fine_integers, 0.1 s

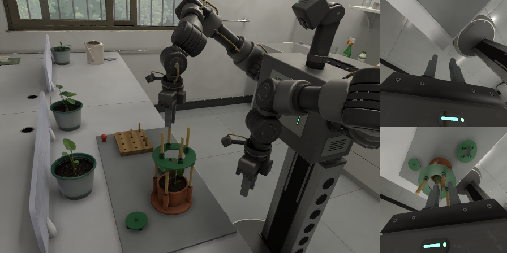R 525 -96 324, 0 0 -100, -64 -77 0, 22. L 391 200 247, 0 0 -100, -87 -50 0, 30. Base. Camera 814 666 773, -38 -78 -49, -92 39 8
52502,-9588,32415,-29517,10696,-46,2203,39056,20021,24700,27206,-15682,-23,2982,0,0,0

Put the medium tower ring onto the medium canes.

52573,-11599,33700,-29656,10310,-44,6203,39048,20006,24703,27209,-15683,-21,2982,6,0,0
